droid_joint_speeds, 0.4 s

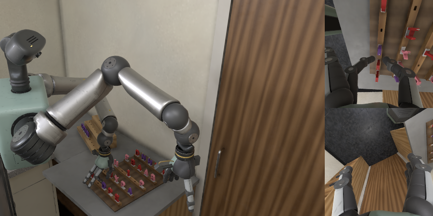R joints 128 -11 112 97 72 35 95, 501 -453 1297, 0 0 -100, 0 100 0, 126, tips 0 -75 145, 23 74 147, 0 74 147, -23 74 147. L joints 76 26 -108 114 -72 -18 16, 365 92 962, -5 -1 -100, 94 34 -5, 17, tips 0 18 145, 23 -101 131, 0 -17 146, -23 -103 129. Torso joints 931. Base. Camera 101 -1130 2006, 38 81 -45, 92 -40 5

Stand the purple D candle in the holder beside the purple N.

[0.00, 0.00, 0.00, 0.00, 0.00, 0.00, 0.00, 0.00, 0.000, 0.000, 0.000, 0.000, 0.000, 0.000, 0.000, 0.000, 0.000, 0.000, 0.000, 0.000, 0.00, 0.01, 0.00, 0.00, 0.01, 0.00, -0.01, 0.86, 0.000, 0.000, 0.000, 0.000, 0.000, 0.000, 0.000, 0.000, 0.000, 0.000, 0.000, 0.000, 0.000, 0.000, 0.000, 0.000]
